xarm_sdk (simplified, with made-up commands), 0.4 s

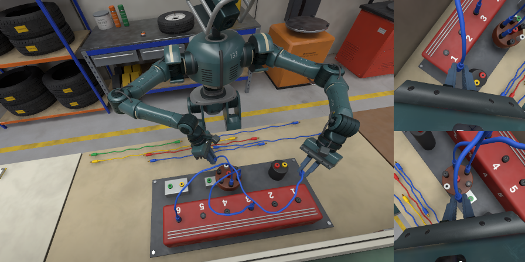R 486 -104 177, 24 38 -89, 91 -42 7, 14. L 610 216 201, 25 -39 -89, -91 -42 -7, 14. Base. Camera 870 -172 832, -65 2 -76, 13 99 -8
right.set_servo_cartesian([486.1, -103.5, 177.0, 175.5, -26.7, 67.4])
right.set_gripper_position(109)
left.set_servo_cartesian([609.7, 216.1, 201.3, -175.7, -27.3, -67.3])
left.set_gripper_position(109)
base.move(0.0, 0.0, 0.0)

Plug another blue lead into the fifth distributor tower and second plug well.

right.set_servo_cartesian([530.8, -103.4, 166.0, 178.5, -40.3, 62.3])
right.set_gripper_position(1)
left.set_servo_cartesian([664.2, 137.0, 186.5, -178.5, -41.0, -62.3])
left.set_gripper_position(0)
